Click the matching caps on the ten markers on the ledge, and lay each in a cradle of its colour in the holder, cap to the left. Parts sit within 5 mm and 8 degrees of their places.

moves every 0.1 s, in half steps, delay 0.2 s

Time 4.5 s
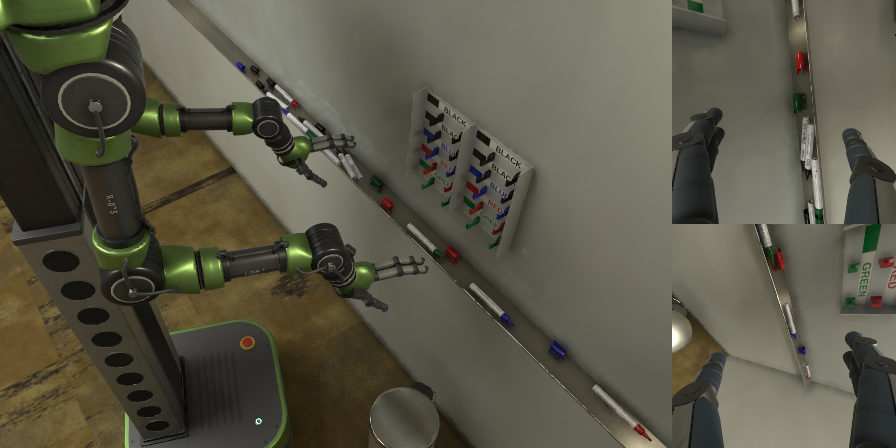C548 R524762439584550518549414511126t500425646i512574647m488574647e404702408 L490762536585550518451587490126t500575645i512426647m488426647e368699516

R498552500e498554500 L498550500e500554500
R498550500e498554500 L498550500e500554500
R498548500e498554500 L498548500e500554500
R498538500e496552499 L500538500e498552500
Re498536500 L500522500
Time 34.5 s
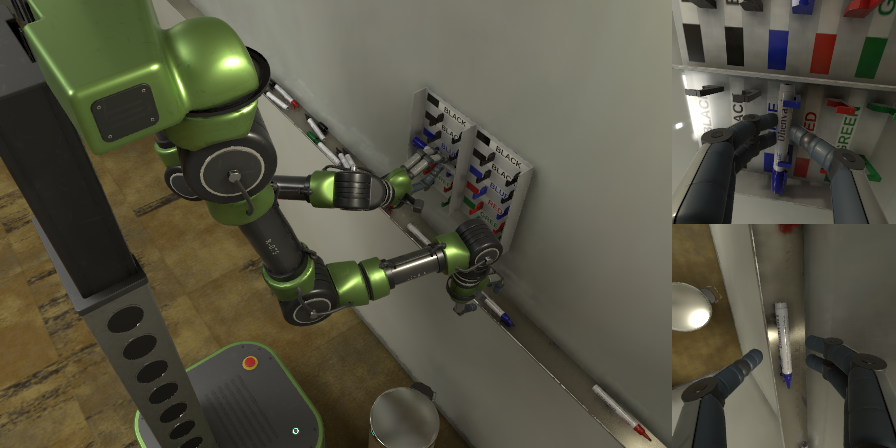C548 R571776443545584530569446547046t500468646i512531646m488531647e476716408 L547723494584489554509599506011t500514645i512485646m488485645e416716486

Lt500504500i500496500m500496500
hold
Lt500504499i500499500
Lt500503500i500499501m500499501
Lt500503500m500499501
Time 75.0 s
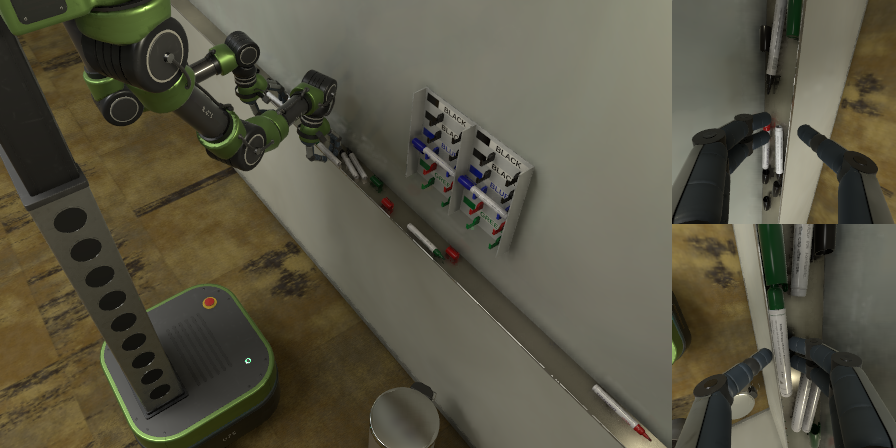C548 R486784574533592523576460551017t500478646i512513648m488513648e438707497 L447770612551579535434562457029t500524645i512478646m488477647e358719553

R496492495t500503499i500496498m500496498
R496488495t500507498i500494497m500494497
R497486493t500510497i500492496m500492496
R503488485t500510497i500491496m500491496
R510492478t500508497
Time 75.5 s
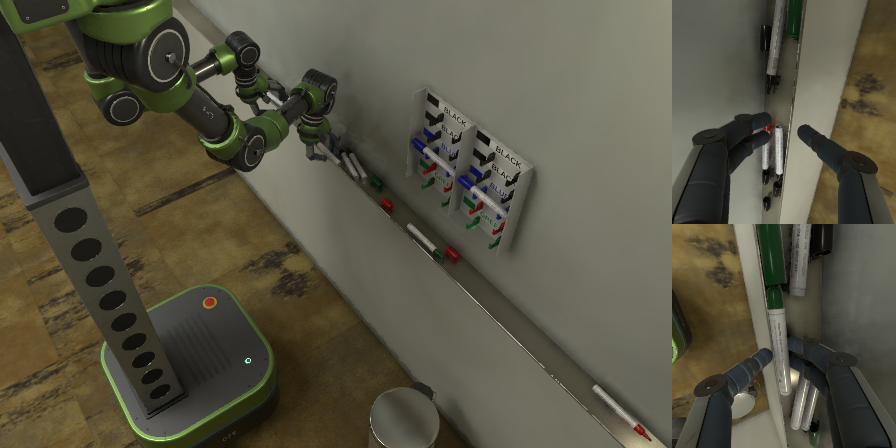C548 R485782573533592522576461551014t500480646i512511648m488511648e437708497 L448770612551579535434562457029t500524645i512478646m488477647e358719553

R518496471
R520496470
R519492476
R513484485502500497500m500494498
R506478495507500490500
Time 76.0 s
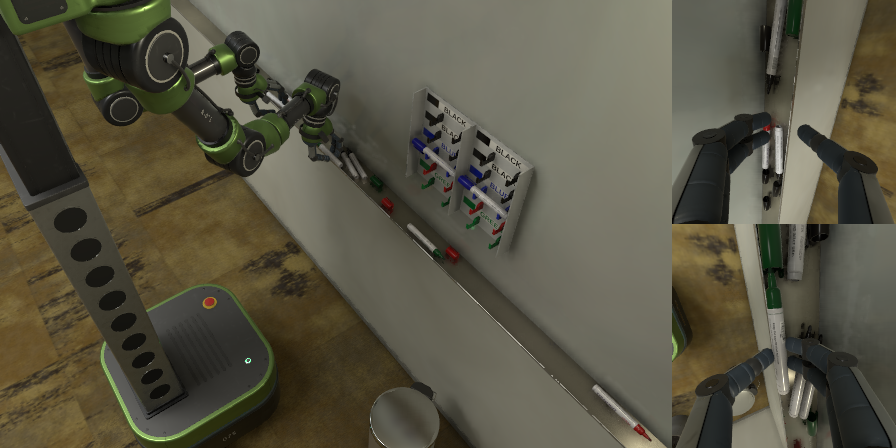C548 R489781568532592522576461551010t500481645i512509647m488509647e438709493 L448770612551579535434562457029t500524645i512478646m488477647e358719553

R501476498510500485500
R498482499
hold
hold
hold
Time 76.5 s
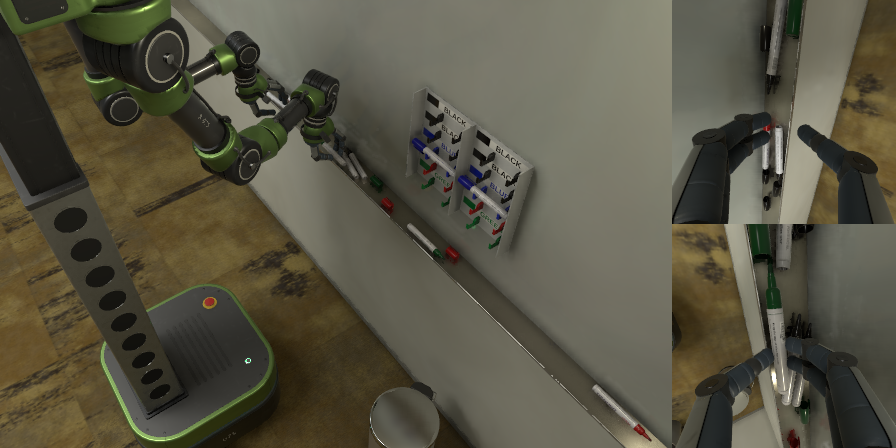C548 R489777568538589526573454549011t500481645i512509647m488509647e435711489 L447770612551579535434562457029t500524645i512478646m488477647e358719553

R510480468506500492500 L531500458497500501500
R520462436511500484500 L561502418
R532456408515500479500 L585508394495500504500
R540464399515502479500 L590514394494500508500
R545480410510502482500 L585520415493500510500
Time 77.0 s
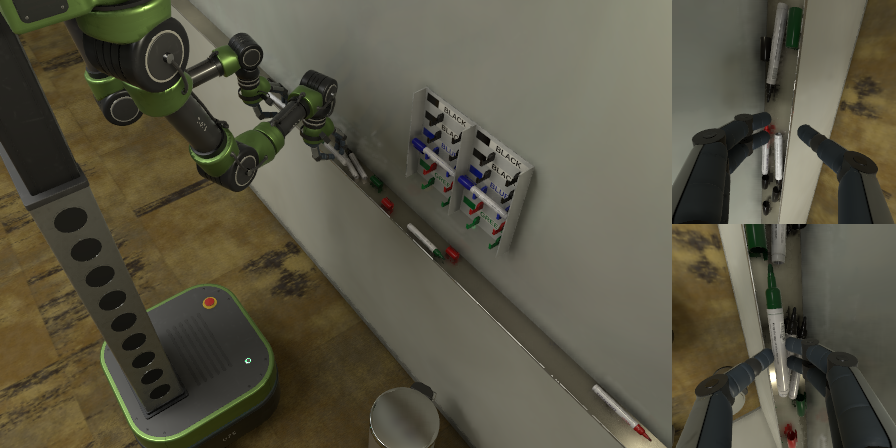C548 R492774563543585529571448548011t500481645i512509647m488509647e430715481 L453770605551579534434561456029t500524645i512478646m488477647e361719553

R544490429506500487500 L575522437490500510500
R530496457503500492500 L549518464
R515498479 L524508483495500504500
hold
hold
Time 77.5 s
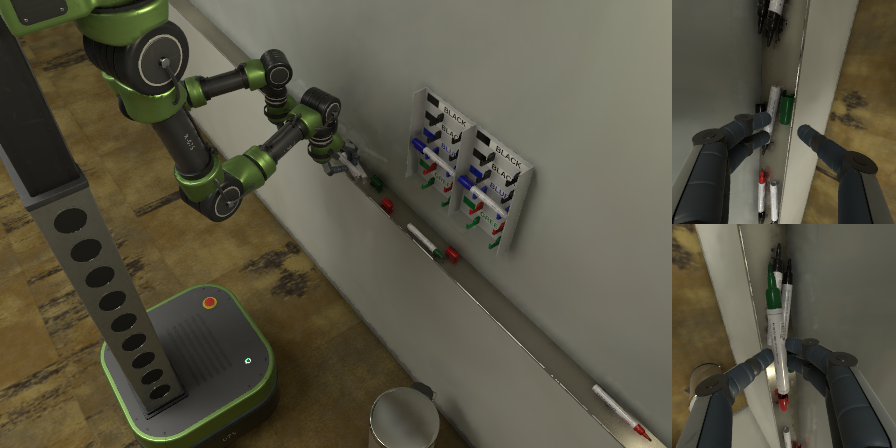C548 R500770547551579534565438544011t500481645i512509647m488509647e426717471 L469775589545584530431555453029t500524645i512478646m488477647e373717556

hold
hold
L503508502495500507500
L507516505490500515500
L509522508485500521500
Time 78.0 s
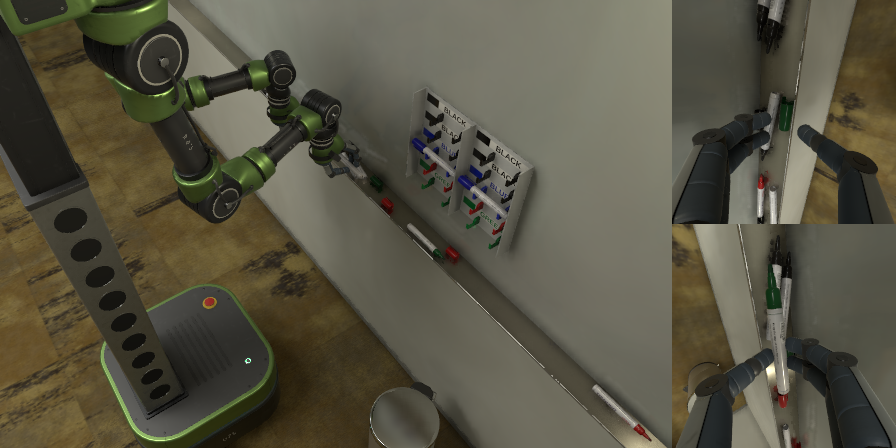C548 R500770547552579534565438544011t500481645i512509647m488509647e426717470 L469775589545585530430553453029t500524645i512478646m488477647e374716556

L509522508484500523500
L507524507489500516500
L507526505
L505524503
L507520505
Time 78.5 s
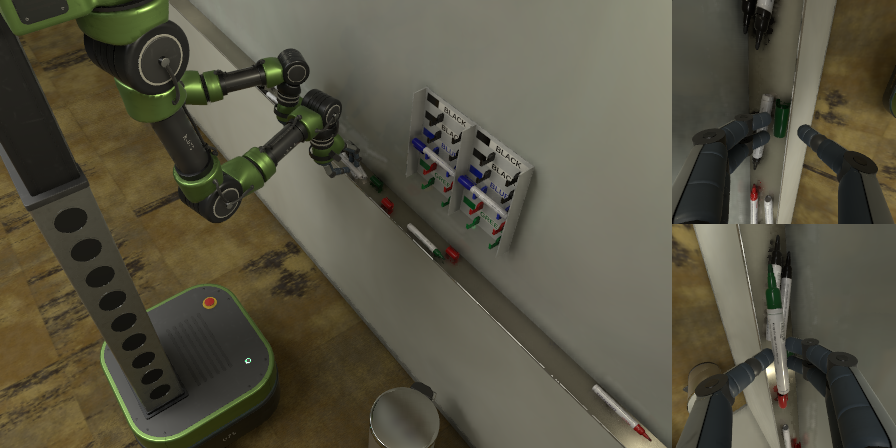C548 R500770547552579534565438544011t500481645i512509647m488509647e426718470 L471780591533592522424540448029t500524645i512478646m488477647e384713560

L505516503
L505512503t500496500i500504500m500505500
L505506503503500495500t500495500i500504500
L505498503506500492500i500504500m500505500
L503496502508500488500t500495500i500505500m500501500
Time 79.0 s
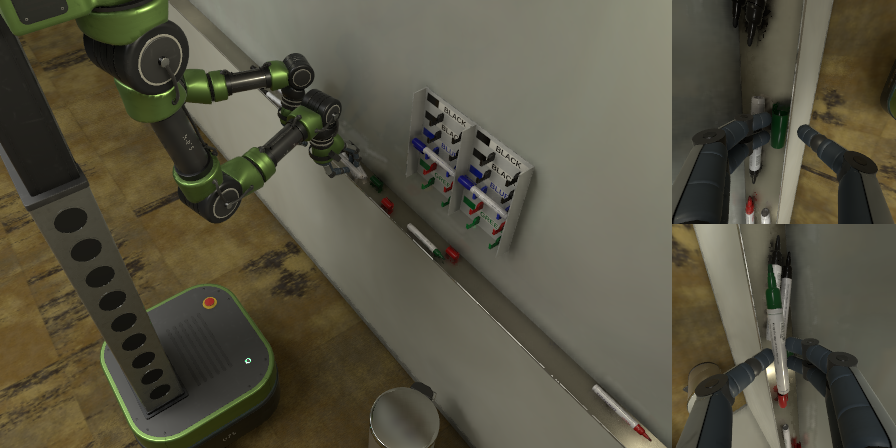C548 R500770547552579534565438544011t500481645i512509647m488509647e426717470 L472784591533592522424540449026t500522645i512479646m488479647e386712561

L503496502508500488500t500498500i500504500m500499500
L502498501t500499500i500505500
L502500501t500497499i500501500m500502500
Lt500493498i500502499m500505499
L502502501t500489496i500504498m500507498
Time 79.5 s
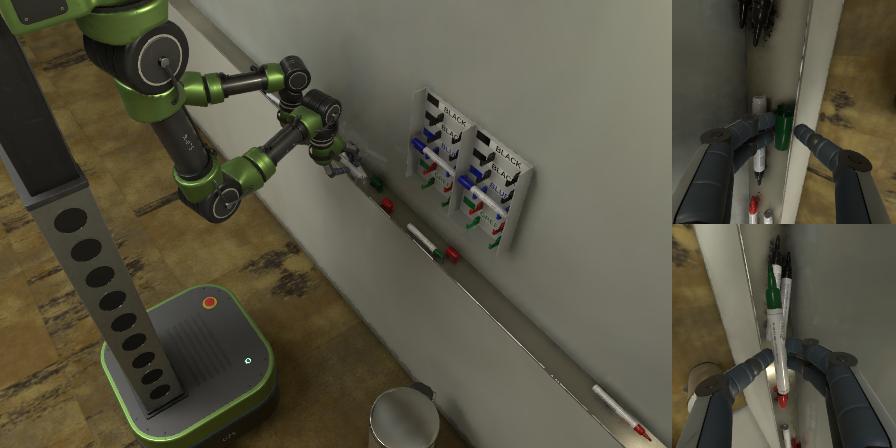C548 R500770547552579534565438544011t500481645i512509647m488509647e426717470 L473784592539588526427547450021t500521646i512484647m488482647e383714560

L502502501i500506498m500506498
L502502501501500498500
L502496501i500506498
L502492501
L502488501
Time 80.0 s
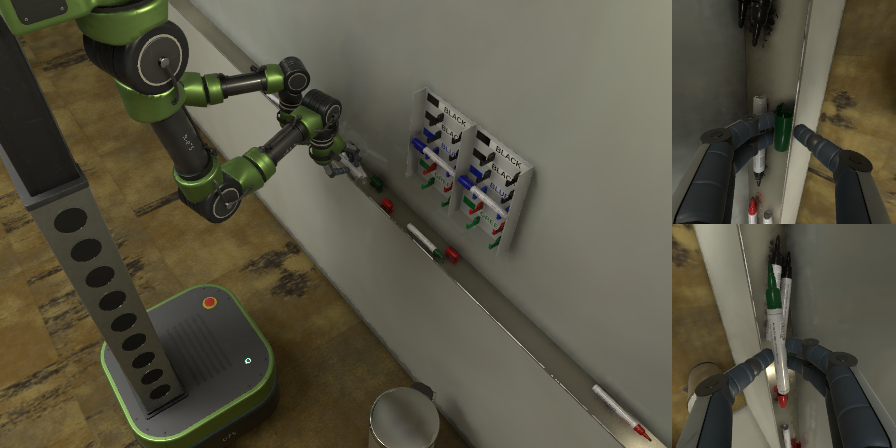C548 R500770547552579534565438544011t500481645i512509647m488509647e426717471 L473784592539588526427547451018t500519645i512484646m488484646e383714559

L500486500
L500484500
L500482500i500505498
L503480502502500497500
L505478503503500495500
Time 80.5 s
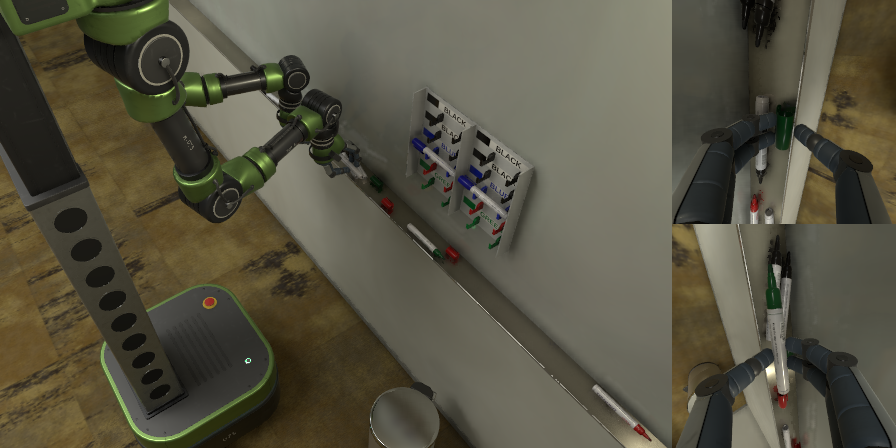C548 R500770547552579534565438544011t500481645i512509647m488509647e426718470 L473782592539588526427547451017t500519645i512485646m488485646e382714559

L507474505507500490500t500492498i500501500m500501500
L507470505510500485500t500495499i500499501m500499501
L503478502t500494499i500501500m500501500
Lt500494498m500501499
Lt500495498i500504498m500504498
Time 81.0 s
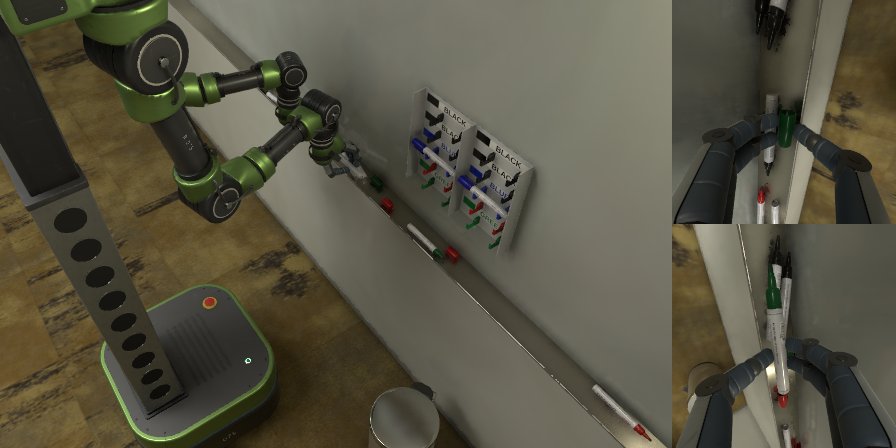C548 R500770547552579534565438544011t500481645i512509647m488509647e426717471 L474777593544584530430554453014t500517645i512485646m488485646e379715558

Lt500494498i500506498m500506498
hold
Lt500493498i500507498m500507498
R491494503514504497500 L499486494508510496500
R479488512538512494500 L497462486523528491500
R468482519561520493500 L495442475539548486500
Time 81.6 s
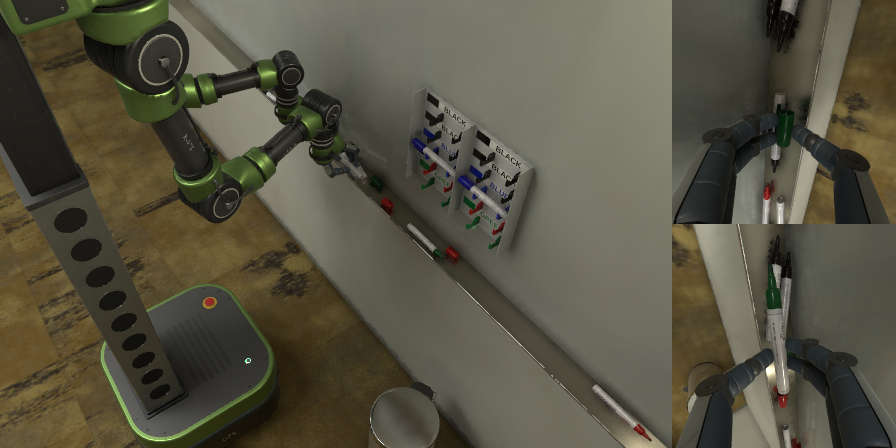C548 R500770547552578535565437543011t500481645i512509647m488509647e425718470 L474777592546584531430555454013t500516645i512486646m488486646e378715558

R461478524574522495500 L492432465551562482500
R460478526579518501500 L493432461560568480500
R465482529581514510500 L496434463565570479500
R470486533581510517500 L502438465570568480500
R476490535581506524500 L506440467572566480500
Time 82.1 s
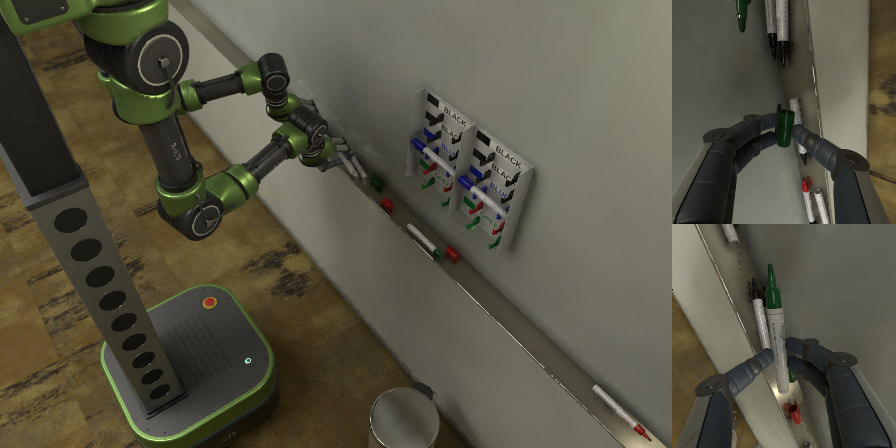C548 R493766553559554560567426500011t500481645i512509647m488509647e413719456 L473763586569565533430571507013t500516645i512486646m488486646e363718552

R479494537578502532500 L506442467572564480500
R481498538576498538500 L507444468575562479500
R486500541571492542500 L510446468578558478500
R488502543570488543500 L515448471579556477500
R493506542567486544500 L518452474580552475500
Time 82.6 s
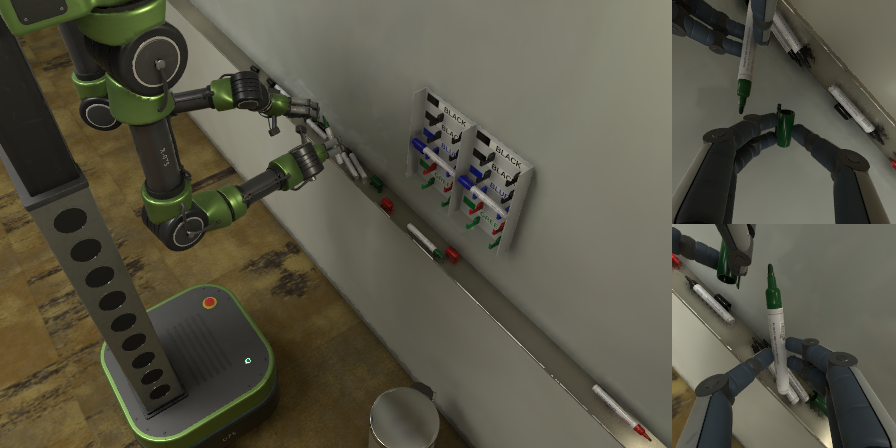C548 R488764562551527582581454464011t500481645i512509647m488509647e411719455 L476751580590538523458558570013t500516645i512486646m488486646e347719549

R497512539561486542500 L521454476579548470500
R500518532550486537500 L525464478574540466500
R502526526537488528500t500508497i500494498 L525480478563532468500
R501534516525492517500 L527500482547524474500
R502542508 L528518488532516481500
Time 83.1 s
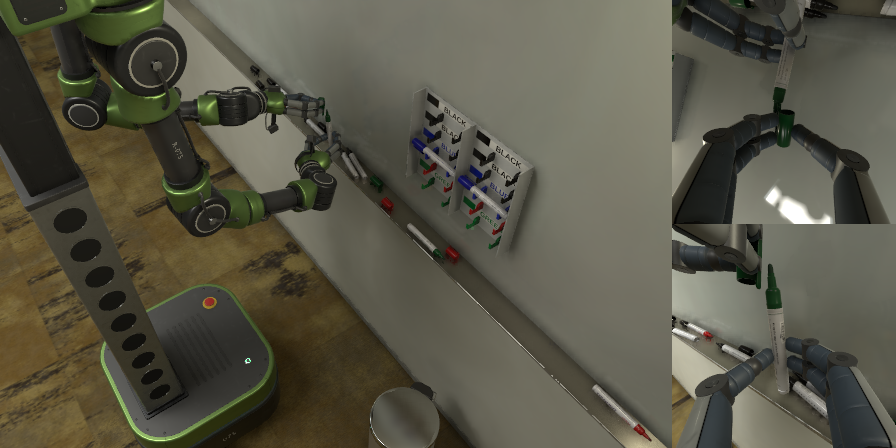C548 R488767570538503592592494462010t500481645i512509647m488509647e425718467 L481742575599510505494515599013t500516645i512486646m488486646e342718549

R501538503505498503500 L522524493518510488500
R499524502 L512516496
L504506498
L498500499501500498500
R497500498 L498498499
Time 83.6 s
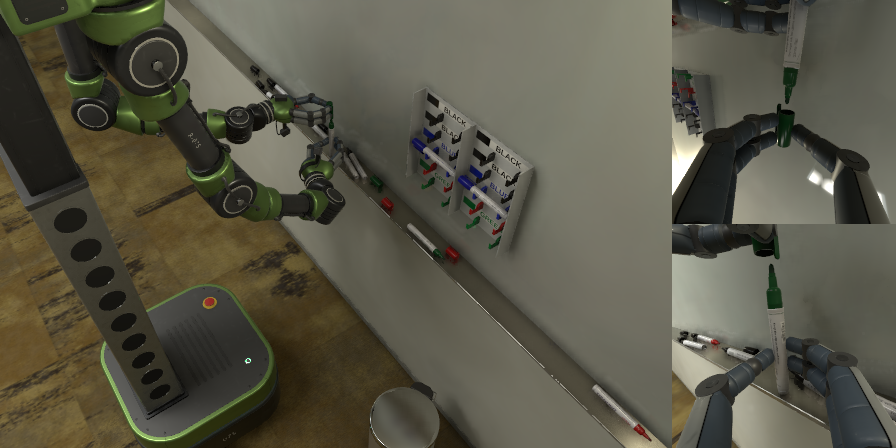C548 R488774571536499593593500464010t500482645i512510647m488509647e434716473 L485745573600501498502501600013t500516645i512486646m488486646e346719549

hold
hold
hold
hold
R499500497497500498500 L500510500
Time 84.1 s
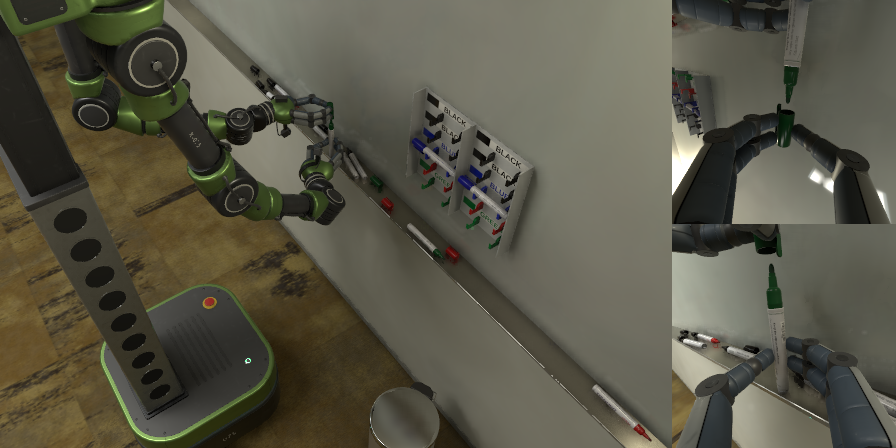C548 R488774571536499593593500464010t500482645i512510647m488509647e434716473 L485745573600500498502500600013t500516645i512486646m488486646e347719549

R502502497496500495500 L501524498501498498500
L501534498
L501536498
L500534500
L500532500
L498528499
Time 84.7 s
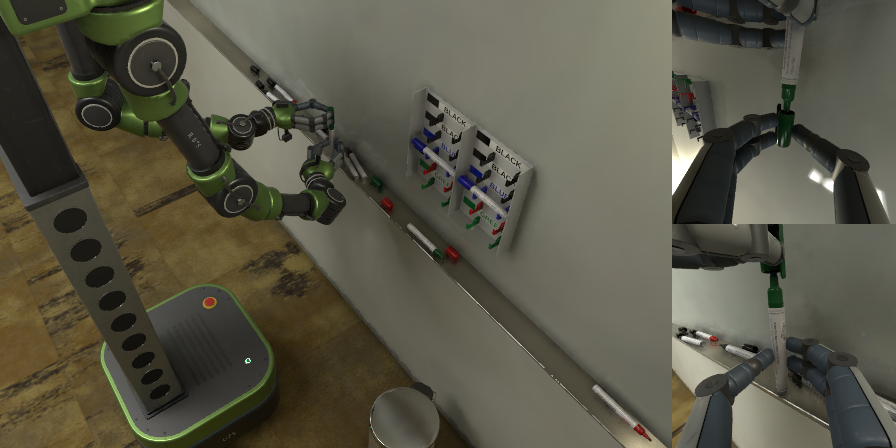C548 R488774571536500593593497464010t500482645i512510647m488509647e434716473 L486750573600500498502500600013t500516645i512486646m488486646e350719550

L498522499
hold
hold
hold
hold
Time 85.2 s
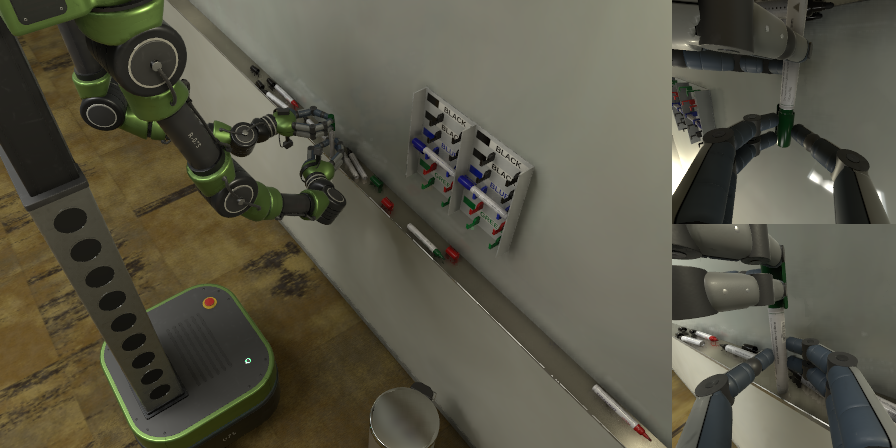C548 R488774571536500593593497464010t500482645i512510647m488509647e434716473 L486755573600500498502500600013t500516645i512486646m488486646e351719550

Rt500512496i500489496m500490496 Lt500497499i500503499m500503499
Rt500517493i500485493m500486494 Lt500501500i500501500m500501500
Lt500502500i500498500m500498500
Rt500518492i500485493 Lt500503500i500497500m500497500
Lt500503500i500496500m500496500
hold
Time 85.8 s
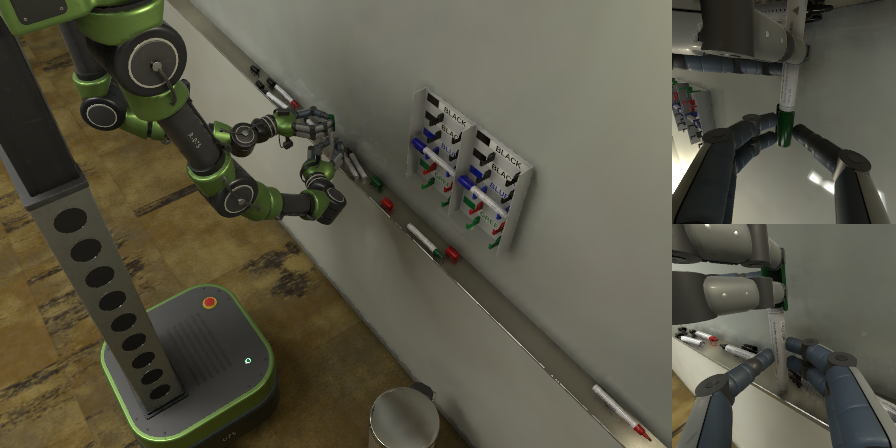C548 R489774571536500593593497464009t500482644i512509647m488508647e434716473 L486755573600500498502500600018t500519645i512484646m488484646e351719550

Lt500502500i500496500m500497500
Lm500497500
L498498499t500501500
L498494499
L498480499t500501500
L498462499
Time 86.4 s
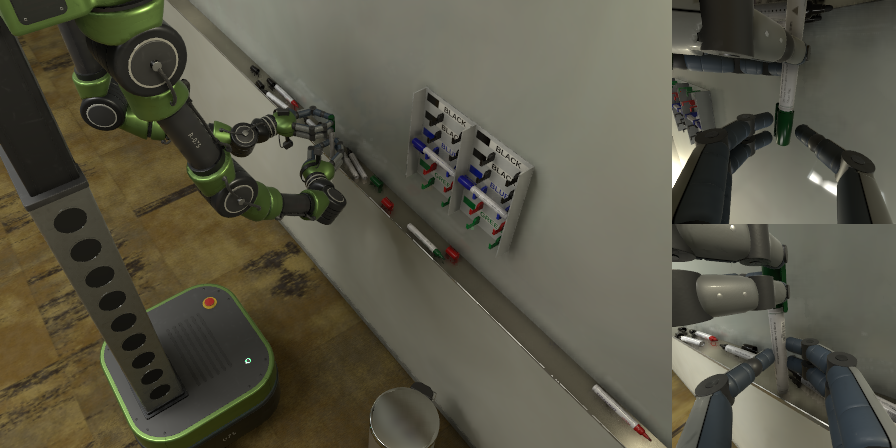C548 R489774571536500593593497464009t500482644i512509647m488508647e434716473 L486755573600500498502500600025t500521645i512480646m488480646e351719550

L498450499
L498444499
L501454513
L503472534
L505490542
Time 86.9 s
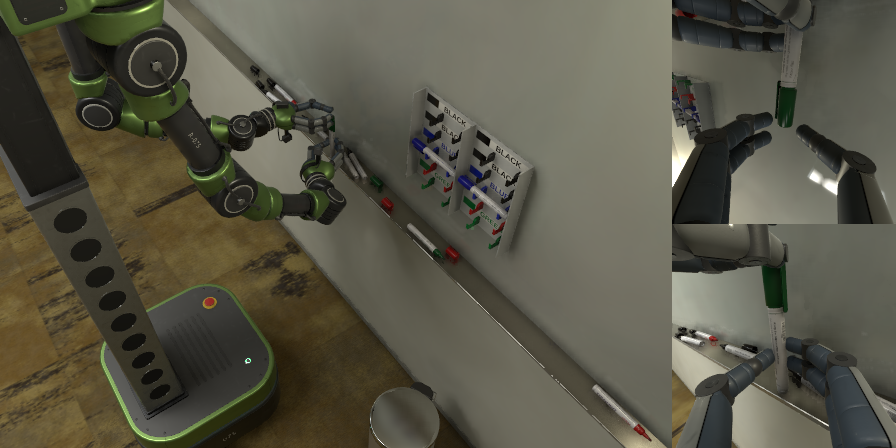C548 R489774571536500593593497464009t500482644i512509647m488508647e434716473 L486746573600500498502500600026t500522645i512479646m488479646e348719549

L504502532500500500500
L501510516
L501516503
R497500498 L498518499
L499522497
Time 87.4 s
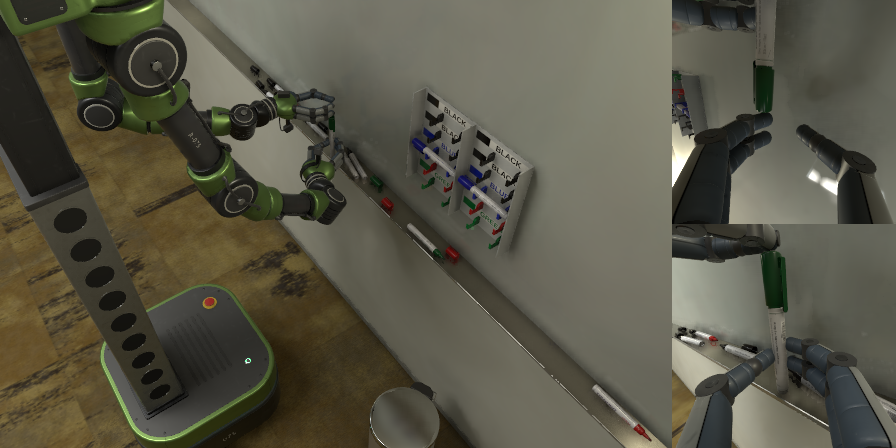C548 R489774571536500593593497464009t500482644i512509647m488508647e434716473 L486746579600500498502500600026t500522645i512479646m488479646e350719549

L497526498
L497532498
L497534498
Rt500516494m500485493 L497534498
hold
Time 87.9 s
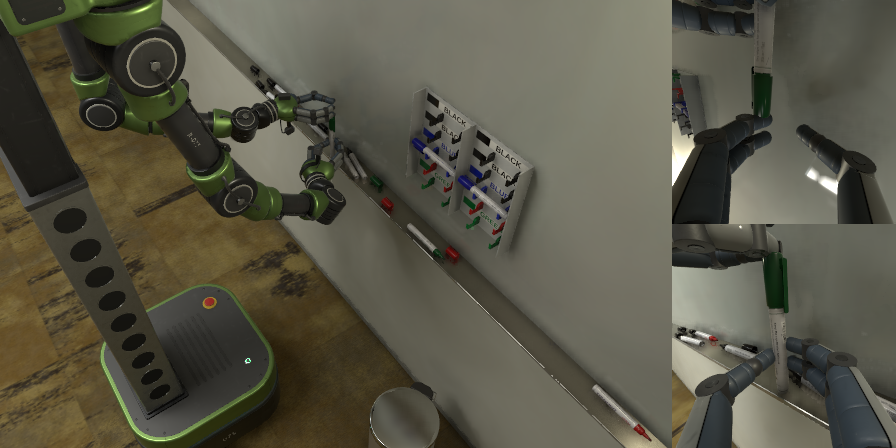C548 R488774571536500593593497464009t500483644i512509647m488509647e434716473 L487747579600498499502502600026t500522645i512479646m488479646e351719550

hold
hold
L482510497t500509500i500490500m500491500
L467492499505500506500t500518500i500479500m500482500
R498498499 L445484509502498508500t500522500i500470499m500478500
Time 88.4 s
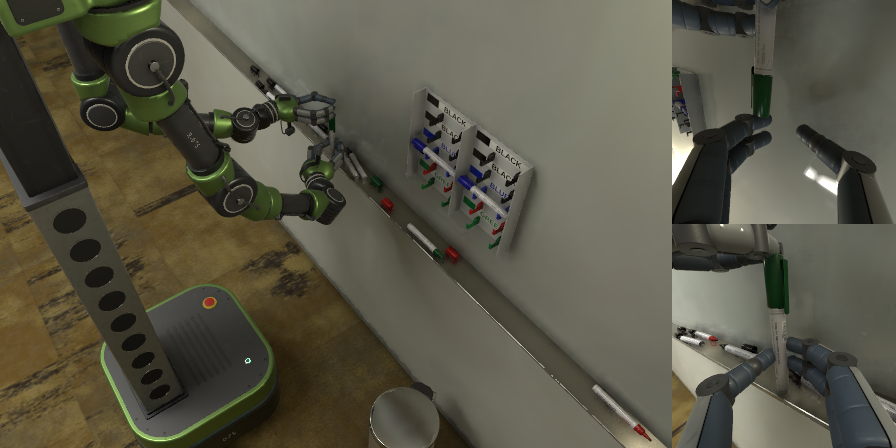C548 R488774571536500593593497464009t500483644i512509647m488509647e434716473 L487747579600498498502503600029t500524645i512477646m488478646e351719549

R502492501498500499500 L430482520493496510500i500471499m500483500
R503480492498502496500 L417488543480490515500i500482498
R506468477495504489500 L410500560469484520500i500499500
R515456457494508481500 L412510575461480522500i500507501
R522450440490510472500 L416516583455476523500i500509501
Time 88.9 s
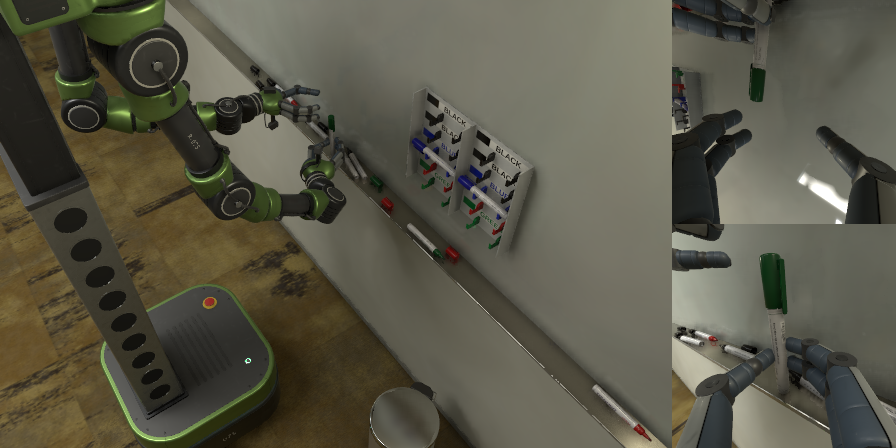C548 R489772570537501593593495463009t500482644i512509647m488509647e431717470 L473746586600508503496511599077t500545645i512447645m488456647e337717546

R536448420488516460500 L419520592448472522500
R544448401482520451500 L419526600444468522500
R553448388479524446500 L416532605440466520500
R556448380474526443500 L416534607439462518500
R560450378472528442500 L417536610438458516500
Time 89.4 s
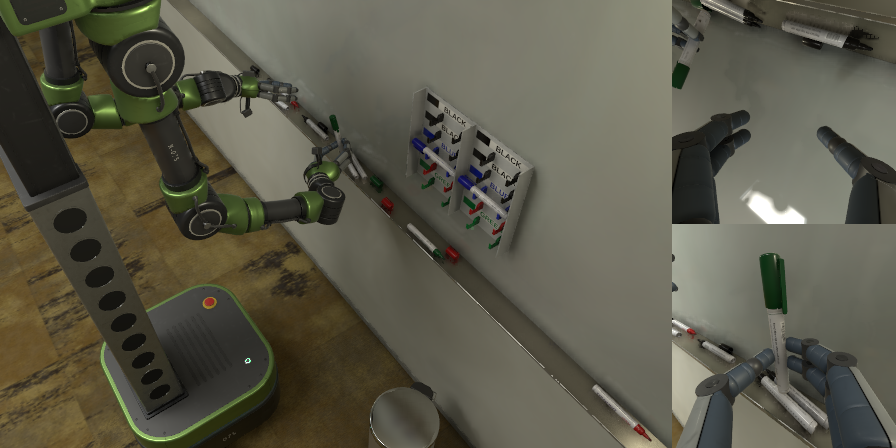C548 R498760550548498588581462455009t500482644i512509647m488509647e416719459 L454752609594529518470547583073t500545645i512455646m488456646e334716538

R563454381469528442500 L419538614438456516500
R567456381467530443500 L419540617440452517500
R569458382465530445500 L421542618440450517500
R572460382463530445500 L424542620439448518500
R573462383461530447500 L426544621439446518500
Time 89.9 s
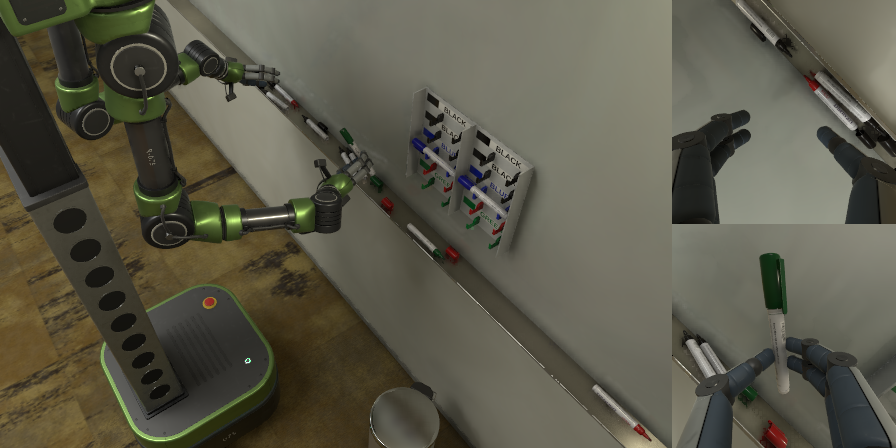C548 R510752527562496578552427455009t500482644i512509647m488509647e404718456 L438760631583548529444568547073t500546645i512455646m488456646e346718541

R577466385459530447500 L429546621441442518500
R578468386456532448500 L430548622443440519500
R578472391455532452500 L435548618448440520500
R575474399456530458500 L439544613450442519500
R567480413462528464500 L447540597457448517500
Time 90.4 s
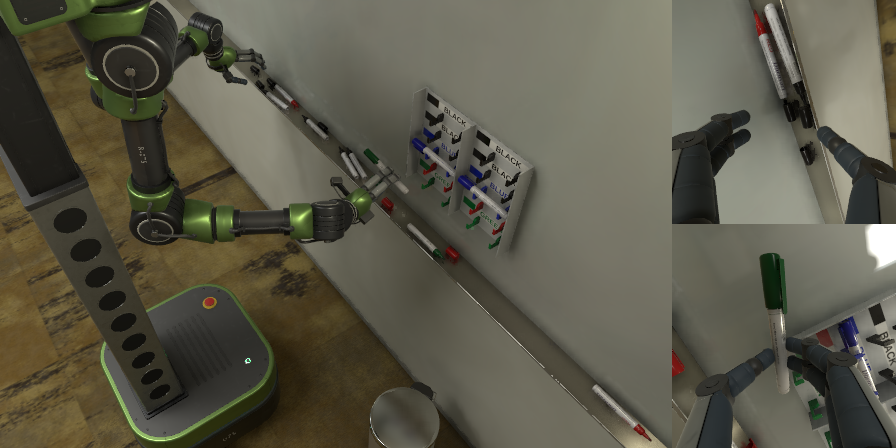C548 R528744501576492564508403478009t500482644i512509647m488509647e401718458 L422771659560573533427567484073t500546645i512455646m488456646e361718564

R557484428467522470500 L456534581464456514500
R540490450478516480500 L470522554476470510500
L482510529
R506498487
L498498499499498502500
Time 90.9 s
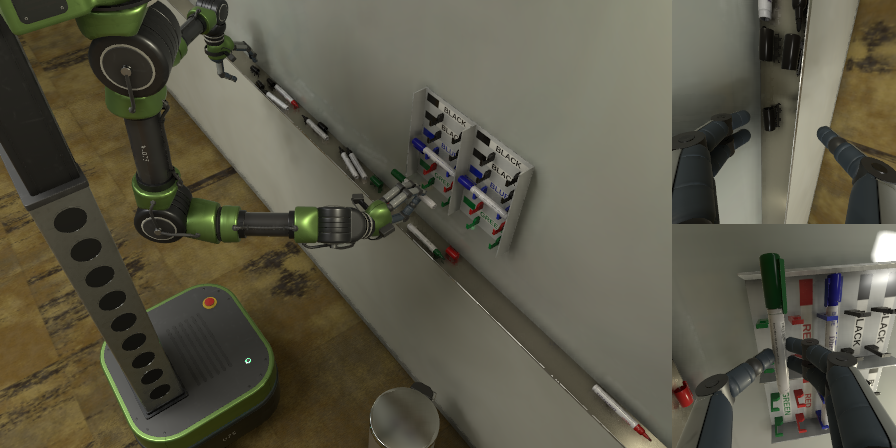C548 R537741489582490556490401497009t500482644i512509647m488509647e404718459 L415778673546584530430555454073t500546645i512455646m488456646e368711585

L499498497
hold
R505502503
R521504515502502501500
R537504523503504502500
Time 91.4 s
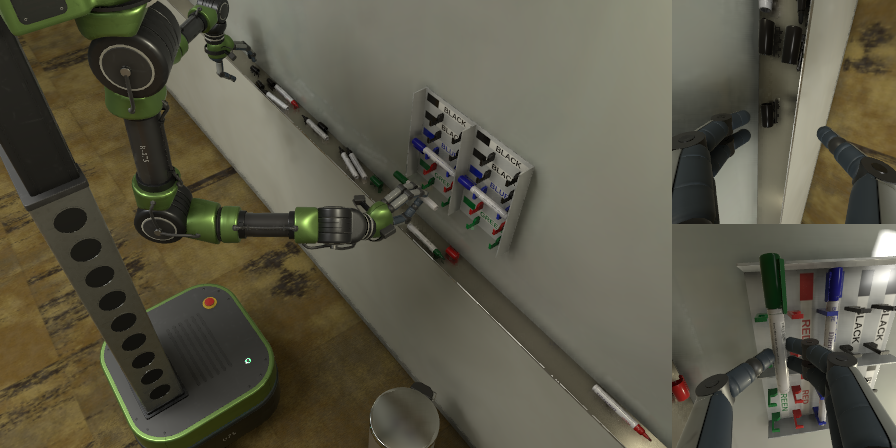C548 R538741489582490556490401497009t500482644i512509647m488509647e404718459 L415778673545584530430554453073t500546645i512455646m488456646e369711586

R544502528
R541502526
R531504519
R519508511
R508514506
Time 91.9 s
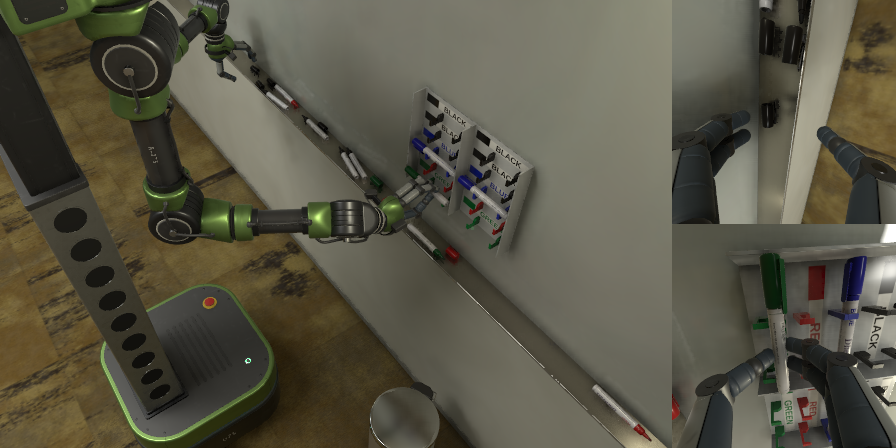C548 R545742494583490554491401496009t500482644i512509647m488509647e412719458 L415778673545584530430554453073t500546645i512455646m488456646e369711586

R502518501t500511496i500490496m500490496
Rt500503499i500498499m500498499
Rt500499500i500501500m500501500
Rt500498500i500502500m500502500
R498500499t500497500i500503500m500503500
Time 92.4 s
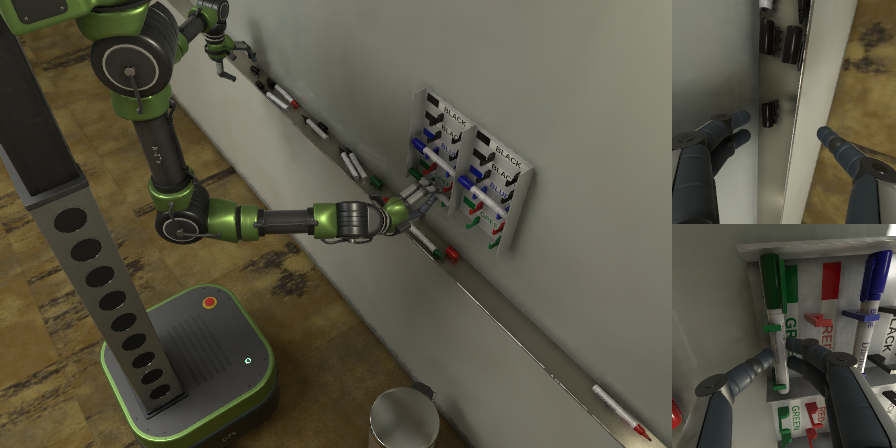C548 R547745494583490554491401496012t500481645i512510647m488510647e413719458 L415778673545584530430554453073t500546645i512455646m488456646e368711586

Rt500495500i500507500m500507500
Rt500494501i500509500m500510500
Rt500497501
Rt500501501
Rt500504500
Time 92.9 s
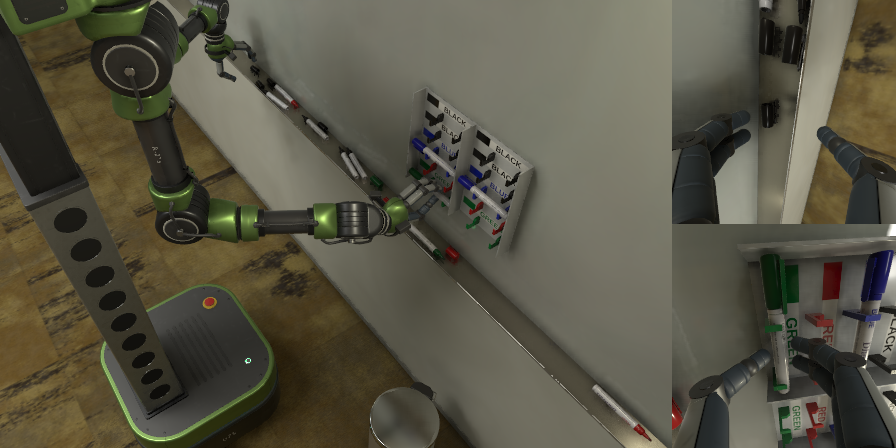C548 R547745494583490554491401496027t500475645i512518647m488519647e413719458 L415778673545584530430554453073t500546645i512455646m488456646e368711586

hold
hold
R498498496
hold
hold
hold
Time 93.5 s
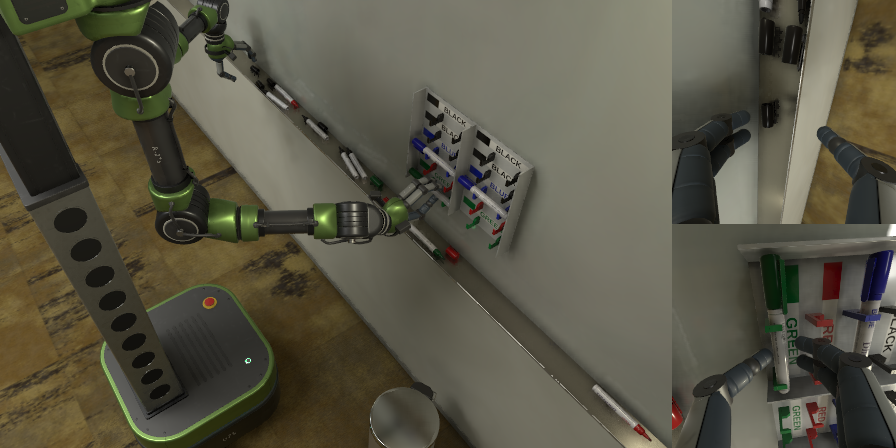C548 R546745494583490554491401496025t500479645i512520647m488521647e413719458 L415778673545584530430554453073t500546645i512455646m488456646e368711586

R487500491
R474500482
R454498468
R438498467499500502500t500496500i500504500m500503500
R420504510495498511500t500488500i500512500m500512500
R409512566488498521500t500486500i500514500m500513500
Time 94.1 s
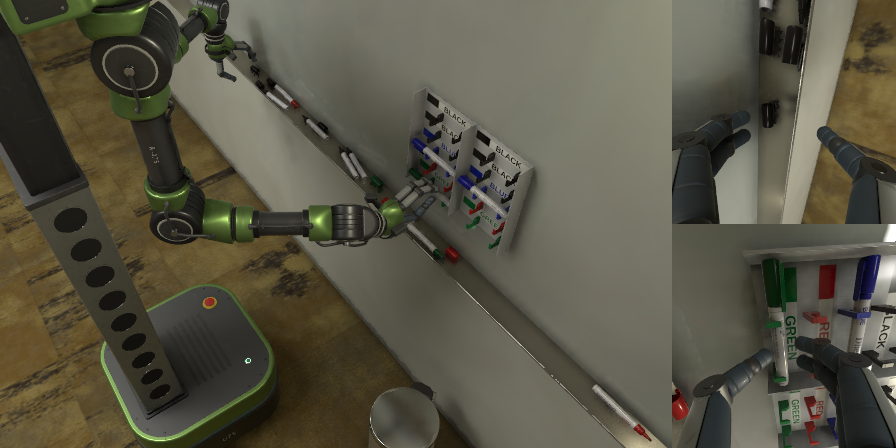C548 R540745490583490554491400496026t500478645i512521647m488521647e407719458 L415778673545584530430554453073t500546645i512455646m488456646e368711586

R402518607482498529500t500490500m500510499
R400522623478500531500
R401522626478500531500
R403524627480500530500m500501500
R405528627481500528500
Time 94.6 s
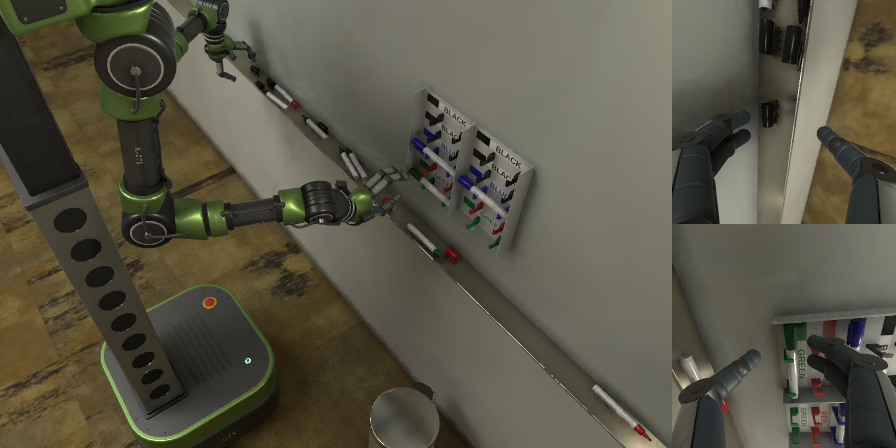C548 R523749507583510555508401506052t500465646i512534647m488534646e396717451 L415778673545584530430554453073t500546645i512455646m488456646e369711586

R409530629482500526500
R410534630482500526500
R411536633482498529500
R412538634481498531500
R414538635479498534500
